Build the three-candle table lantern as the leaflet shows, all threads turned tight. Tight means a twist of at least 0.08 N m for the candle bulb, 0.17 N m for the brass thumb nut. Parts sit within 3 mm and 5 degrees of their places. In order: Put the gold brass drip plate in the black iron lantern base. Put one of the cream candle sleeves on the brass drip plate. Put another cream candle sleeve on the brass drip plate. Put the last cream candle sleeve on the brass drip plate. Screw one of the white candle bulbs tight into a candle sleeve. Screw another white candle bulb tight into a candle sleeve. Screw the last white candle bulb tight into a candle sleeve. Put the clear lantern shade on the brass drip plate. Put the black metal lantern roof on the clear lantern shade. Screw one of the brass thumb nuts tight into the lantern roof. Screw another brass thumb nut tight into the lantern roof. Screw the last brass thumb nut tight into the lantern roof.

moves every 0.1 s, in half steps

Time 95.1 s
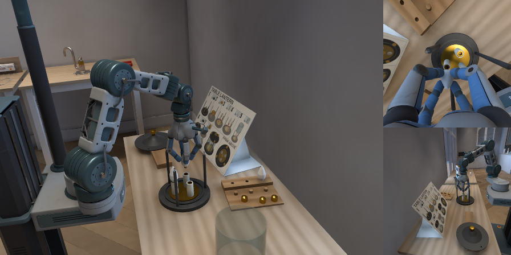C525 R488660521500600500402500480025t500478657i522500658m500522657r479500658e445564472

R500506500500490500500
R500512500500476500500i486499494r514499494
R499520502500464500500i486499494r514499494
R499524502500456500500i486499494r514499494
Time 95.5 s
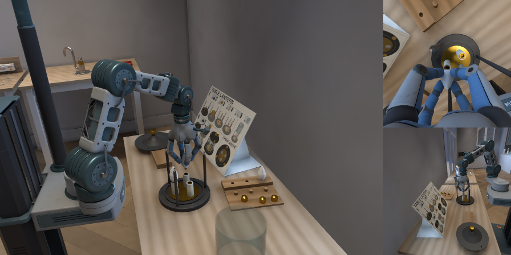C525 R488662521500600500406500465025t500478657i522500658m500522657r479500658e445565473

R500522500500464500500i486499494r515499493
R500516500500478500500i486499494m501490495r515499493
R500514500i486499494m501490495r515499493
R500512500i486499494m501490495r515499493
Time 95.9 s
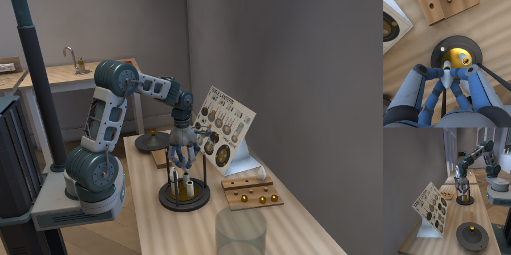C525 R488666522500600500414500449025t500478657i522500658m500522657r479500658e447565474

R500512500500500500500i486499494r515499494
R500510500i486499494r515499494
Ri486498494r515498494
Ri486498494m501489495r514498493
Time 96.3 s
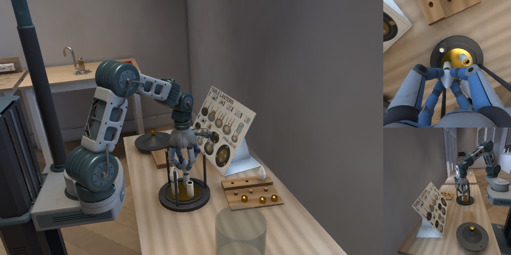C525 R488668521500600500414500448025t500478657i522500658m500522657r479500658e447566475

Ri486498494r514498493
Ri486498494r515498493
R500504500500508500500i486498493m501490495r514498493
R502504501500548500500i486498493m501490495r514498493e496510500
R502504501500590500500i486498494m501490495r514498493
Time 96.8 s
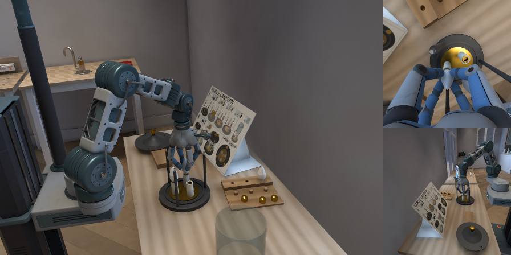C525 R488668521500600500405500469025t500478657i522500658m500522656r479500658e447566475

R502504501500612500500i486498494m501489495r514498493
R502504501502618501500i486498494r515498493
R502504501502620501500i486498494m501490496r514498494
R500504500500618500500i486498494m501490496r514498494e497508503
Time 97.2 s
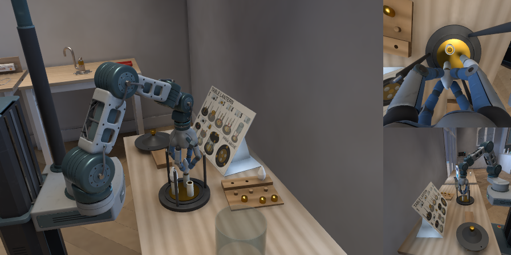C525 R488668521500600500414500551025t500478657i522500658m500522656r479500658e446567475

R500504500499618502500i486498494m501490496r514498494
R500504500500618500500i486498494m501490495r514498493
R500504500500618500500i486498494m501490495r515498493e495510502
R500504500500618500500i486498494m501490495r515498493
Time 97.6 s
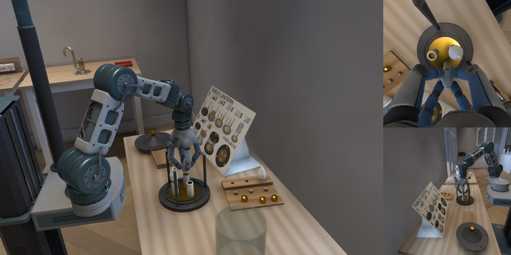C525 R488668521500600500481500598025t500478657i522500658m500522656r479500658e445568475

R500504500502618501500i486498494m501490496r514498494
R500504500502618501500i486498494m501490496r515498494
R500504500500618500500i486498494m501490496r514498494
R500504500500618500500i486498494m501490495r515498493
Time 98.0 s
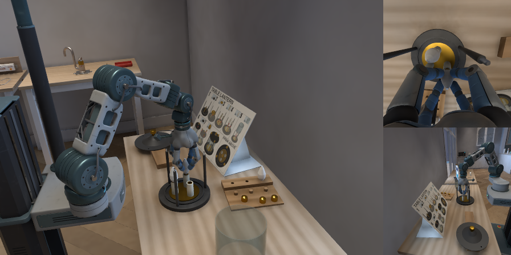C525 R488668521501600500562500579025t500478657i522500658m500522657r479500658e445569475

R500504500500618500500i486498494m501490495r515498493
R500504500502618501500i486498494m501490495r515498493
R500504500502618501500i486498494m501490496r515498493
R500504500500618500500i486498494m501490496r515498493
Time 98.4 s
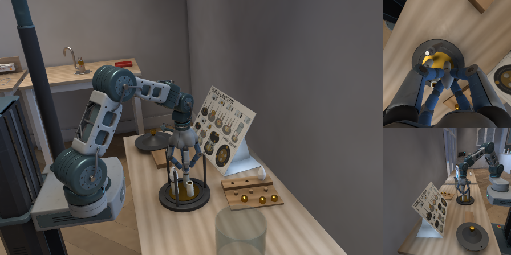C525 R488668521500600500600500505025t500478657i522500658m500522657r479500658e445569475

R500504500500618500500i486498494m501490496r515498493
R500504500500618500500i486498494m501490495r515498493
R500504500502618501500i486498494m501490495r515498493
R499504502502618501500i486498494m501490495r515498493
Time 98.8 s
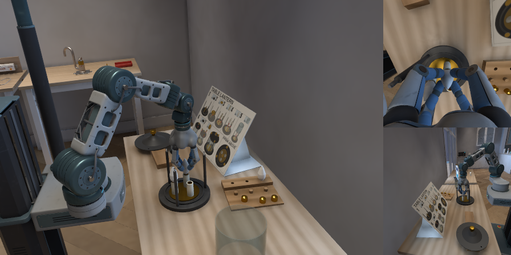C525 R488668521500600500570500428025t500478657i522500658m500522656r479500658e444570475

R499504502500618500500i486498494m501490496r515498493
R499504502500612500500i486498494m501490496r515498493
R499504502500572500500i486498494m501490496r515498493
R500504500500528500500i486498494m501490496r515498493
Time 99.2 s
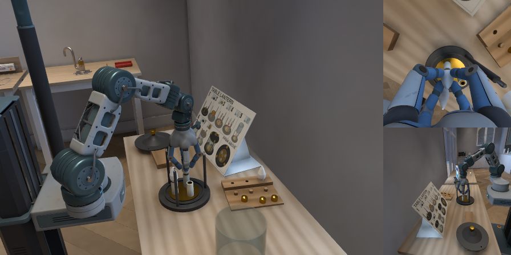C525 R488668521500600500514500401025t500478657i522500658m500522657r479500658e444570475

Ri486498494m501490495r515498493
Ri486498494m501490495r515498493
Rt500505498i489499496m501492497r511499495
Rt500502499i496500498m500497499r504500498
Rt500499500i501500500m500501500r499500500
Rt500497500i503500500m500503500r497500500
Ri503500500m500503500
R500502500
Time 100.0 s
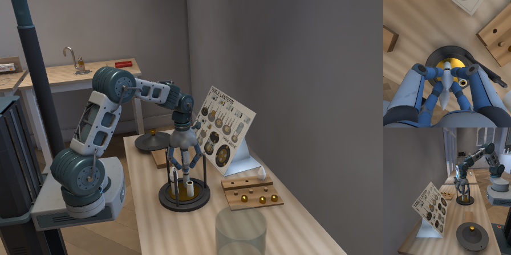C525 R488669521500600500513500401030t500475657i525500658m500524657r476500658e444570475

R500500500500492500500t500501500m500501500
R500498500500452500500t500500501i501500500r497500500
R500498500500410500500t500499501
R502500501500390500500m500501501
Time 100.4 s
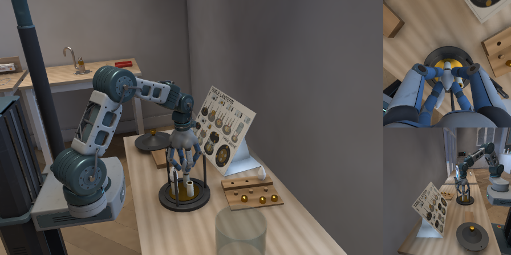C525 R488669521500600500545500411031t500475657i526500658m500525657r474500658e445569475

R502500501500386500500
R500500500500384500500t500499500
R500498500500384500500r500500499
R500498500500384500500
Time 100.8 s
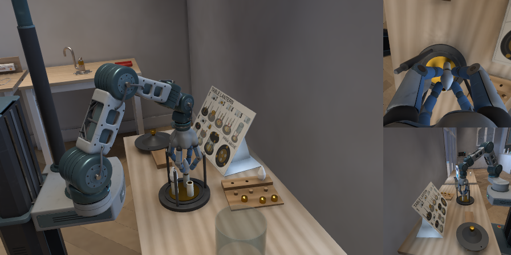C525 R488669521500600500597500474033t500474658i526500658m500526658r473500658e446568475

R500500500500384500500
R502500501500384500500m500501500e500500500
R500500500500384500500
R498500499500384500500
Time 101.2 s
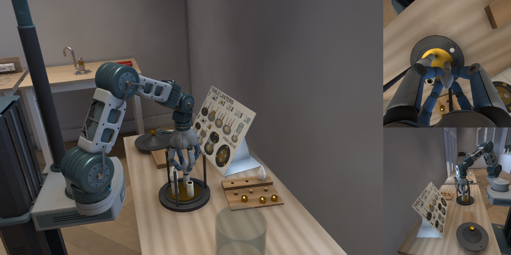C525 R488669521500600500583500555034t500474658i526500658m500526658r473500657e447567475

R499500502500384500500
R500500500498384499500
R498498499498384499500
R498498499500384500500e498500499
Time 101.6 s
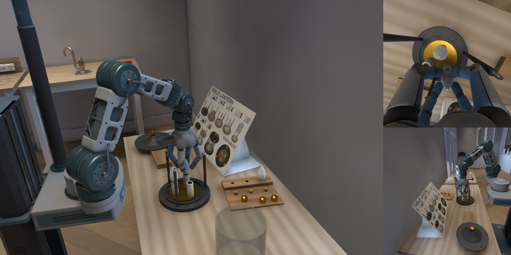C525 R488668521500600500513500599034t500474658i526500658m500527658r474500657e448566475

R502498501500384500500
R500500500500384500500
R502500501500384500500
R500500500500384500500
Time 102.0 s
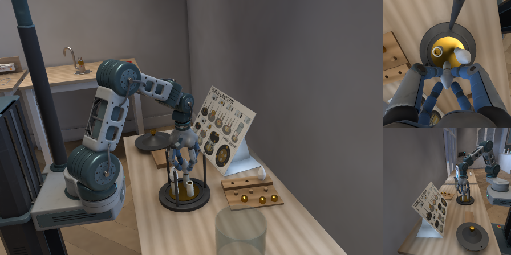C525 R488668521500600500434500575034t500474658i526500658m500527658r473500657e448565475

R500500500500384500500
R500500500501384498500e498502499
R500500500500384500500
R502496501501384498500
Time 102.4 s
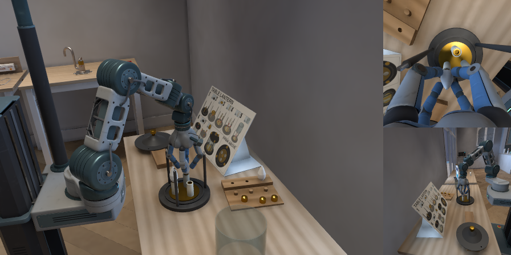C525 R488668521500600500400500500034t500474658i526500658m500526658r473500657e448565475

R502500501500392500500
R500500500500432500500
R498500499500474500500
hold
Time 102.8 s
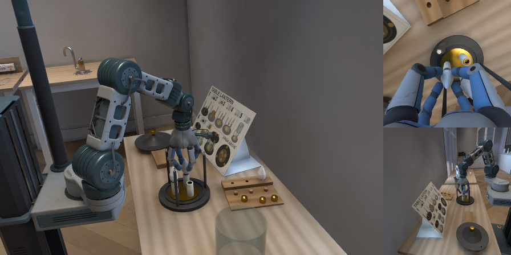C525 R488668521500600500413500450034t500474658i526500658m500527658r473500657e449564475

hold
Rt500505500i494500500m500494500r504500500
hold
Rt500505500i494500500r504500500
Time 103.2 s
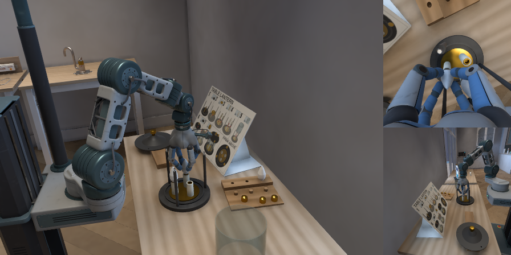C525 R488668521500600500413500451027t500477658i523500658m500523658r476500657e449564475

Rt500501499i499500499m500499499r504500500
Rt500500499r505500500
R500500500t500504499i494500498m500494498r503500499
Rt500507498i489500496m500489496r506500497
Rt500508497i487500495m500489496r507500496
R500500500500508500500t500507497r508500496
R500500500500546500500i489500495
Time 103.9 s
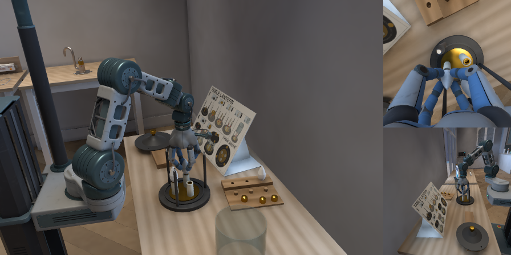C525 R488668521500600500412500452025t500478658i522500658m500522658r478500657e449564475

R500500500500590500500
R500500500500612500500m500489495e494506498
R500500500500616500500t500507497i487500495m500488495r509500496
R500500500500616500500t500508496i486500494m500486494r511500495
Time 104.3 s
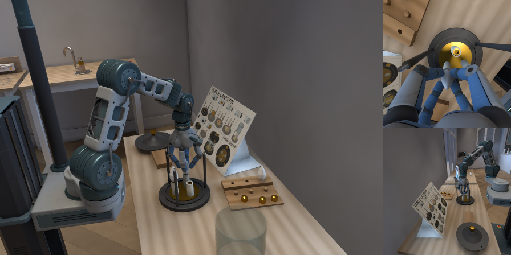C525 R488668521500600500403500524025t500478658i522500658m500522658r478500657e448565475

R500500500500616500500t500509496
R500500500500616500500
R500500500500616500500e496508500
R500500500500616500500
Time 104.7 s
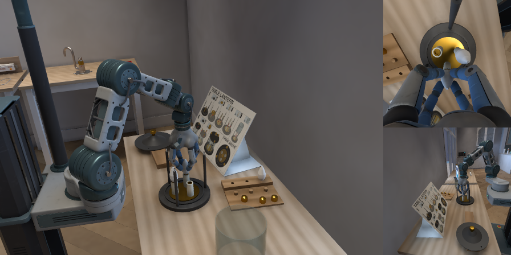C525 R488668521500600500453500589025t500478657i522500658m500522658r478500657e448565475

R500500500500616500500
R500500500500616500500
R500500500500616500500
R500500500502616501500e496508499
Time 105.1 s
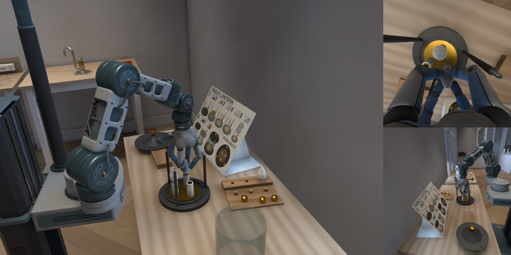C525 R488668521500600500536500593025t500478657i522500658m500522658r478500657e447566475

R500500500502616501500
R500500500500616500500
R502500501500616500500
R500500500500616500500
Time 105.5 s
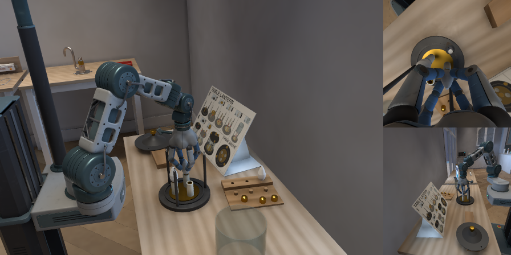C525 R488669521500600500594500535025t500478657i522500658m500522658r478500657e447567475

R500500500500616500500e494508500
R500500500500616500500
R500500500500616500500
R500500500500616500500
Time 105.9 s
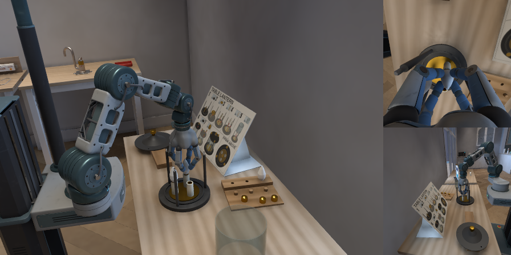C525 R488669521500600500588500453025t500479657i522500658m500522658r478500657e446568475

R500500500500616500500
R500500500500616500500e493506497
R500500500500608500500
R500500500501568498500
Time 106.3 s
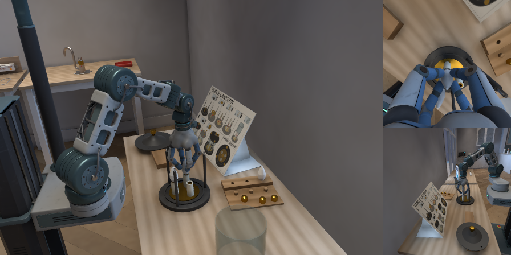C525 R488669521500600500524500403025t500478657i522500658m500522658r478500657e445569475

R500500500500526500500
Rt500507497i488500494m501488495r510500495
Rt500506498i490500496m501490496r508500497
Rt500504498i492500497m501493497r506500497
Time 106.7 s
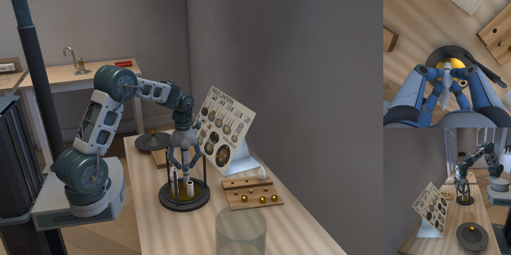C525 R488669521500600500513500401026t500478657i522500658m500522658r478500657e445569475

Rt500502499i497500499m500497499r502500499
Rt500499500i501500500m500501500r499500500
Rt500497500i503500500m500503500r497500500
Rt500496500i504500500m500504500r496500500
hold
Rr499500500
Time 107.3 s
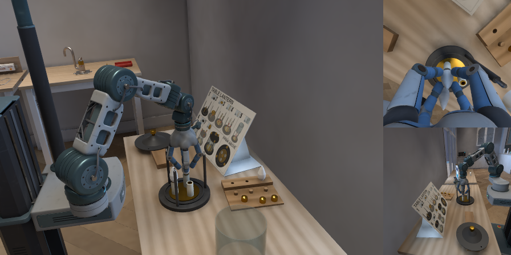C525 R488669521500600500513500401034t500474658i526500658m500526658r474500657e445569475

Ri501500499
R500500500500492500500m500500499
R500500500500454500500
R500500500500410500500
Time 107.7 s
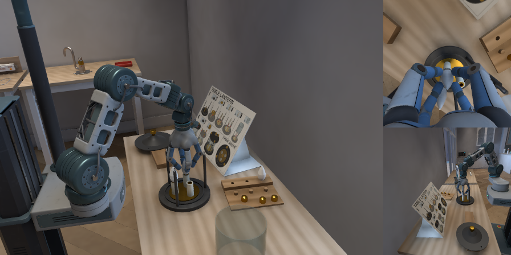C525 R488669521500600500535500406034t500473658i527500657m500526657r474500657e445569475

R502500501500388500500e500498500
R500498500500384500500r499500500
R498498499500384500500
R500500500500384500500
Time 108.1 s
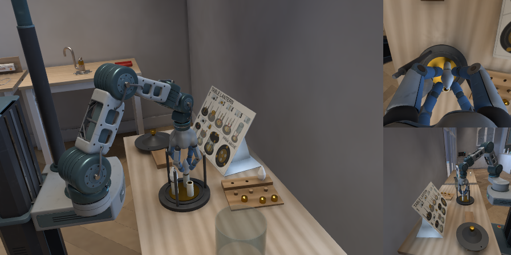C525 R489668521500600500593500464033t500474657i527500657m500526657r473500657e446568475

R502500501500384500500
R500498500500384500500e499498497
R502500501500384500500
R500500500500384500500
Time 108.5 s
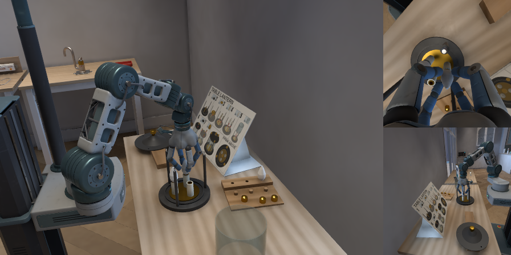C525 R488669521500600500588500547034t500473658i527500657m500526657r473500657e446567475

R500498500500384500500
R500500500500384500500
R500500500500384500500
R500500500498384499500e499500502
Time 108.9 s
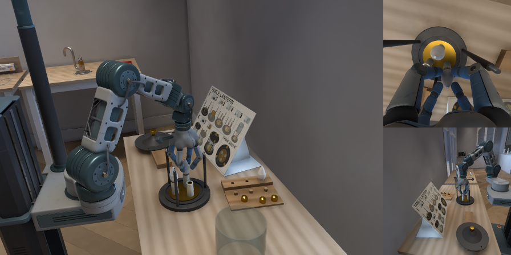C525 R488668521500600500523500597034t500473658i527500657m500526657r474500657e448566475

R497500501498382499500
R502498501500382500500
R502500501500384500500
R500500500500384500500
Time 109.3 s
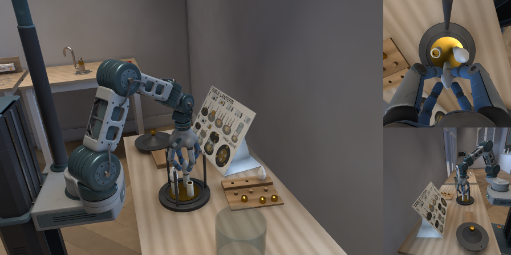C525 R488668521500600500442500581034t500473658i527500657m500526657r473500657e448565475

R499498502500384500500
R500500500498384499500e497502501
R500500500500384500500
R498498499500384500500
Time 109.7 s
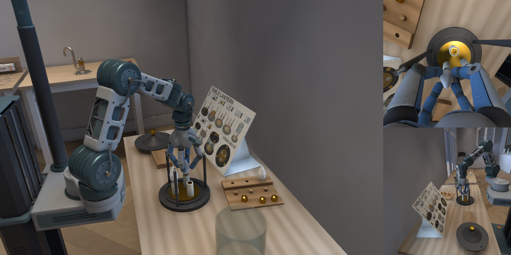C525 R488668521499600500401499510033t500474657i527500657m500526657r473500657e448565475

R502498501501384498500
R500500500500392500500
R500500500500430500500
hold
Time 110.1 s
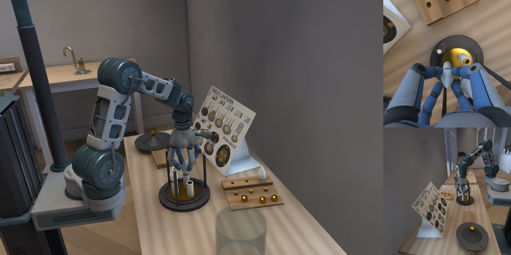C525 R488668521500600500414500450034t500473658i527500657m500526657r473500657e449564475

R500500500
hold
Rt500505500i495500500m500496500r504500500
R500500500500500500500
Rt500505500m500496500r504500500
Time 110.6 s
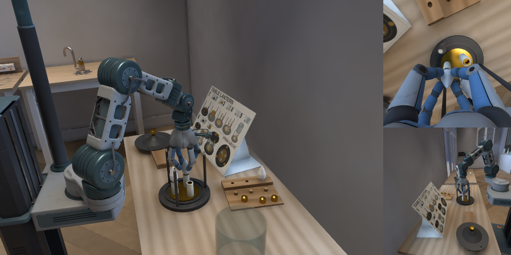C525 R488668521500600500414500450028t500477658i523500658m500524657r476500657e449564475

Rt500503500i495500500m500496500r504500500
Rt500500499i500500499m500501500r504500500
Rt500502499i498500499m500499499r501500499
Rt500505498i494500498m500494498r505500498
Rt500508497i490500496m500490496r508500496
R500500500500508500500
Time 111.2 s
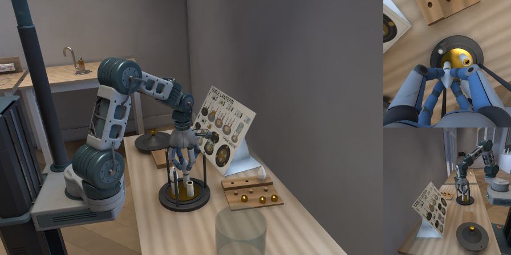C525 R488668521500600500413500450025t500479657i522500657m500522657r478500657e449564475

R500500500500548500500
R500500500500590500500t500506498e494506498
R500500500500610500500i491500496
R500500500500616500500t500507497i489500495m500490495r509500496
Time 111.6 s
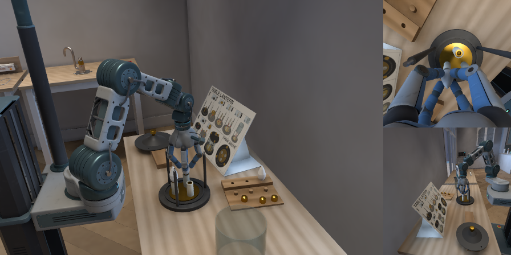C525 R488668521500600500401500512024t500479658i522500657m500522657r478500657e448565475

R500502500500616500500t500508496i488500495m500489495r510500495
R500500500500616500500i488500494m500488494r511500495
R500500500500616500500m500488495
R499500502500616500500e496508500
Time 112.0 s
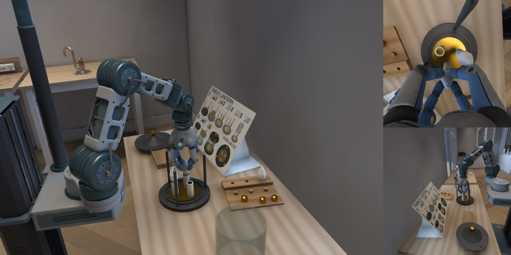C525 R488668521500600500443500582024t500479657i522500657m500522657r479500657e448565475

R499500502500616500500
R500500500500616500500
R500500500500616500500
R500500500500618500500
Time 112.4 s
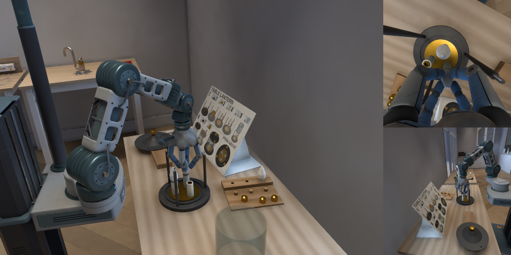C525 R488668521500600500525500597024t500479657i522500657m500522657r479500657e447566475

R500500500502618501500e494508498
R500500500502616501500
R500500500500616500500
R502500501500616500500
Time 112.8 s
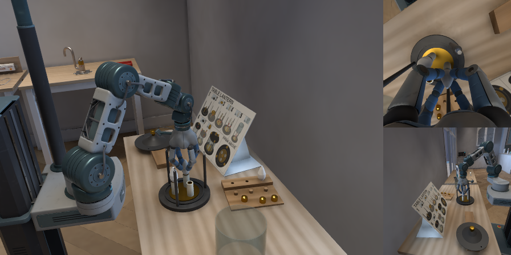C525 R488668521500600500589500545024t500479657i521500657m500522657r479500657e447567475

R502500501500616500500
R500500500500616500500e494506498
R502500501500616500500
R500500500500616500500
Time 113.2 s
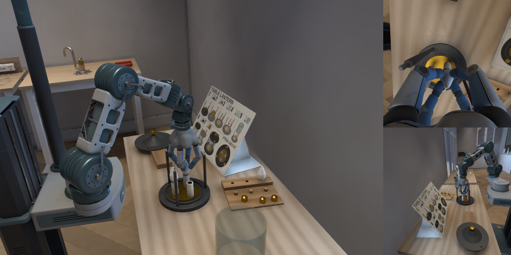C525 R488669521500600500593500463024t500479657i521500657m500522657r479500657e446568475

R500500500500616500500
R500500500500616500500e492508499
R500500500501616498500
R500500500501610498500
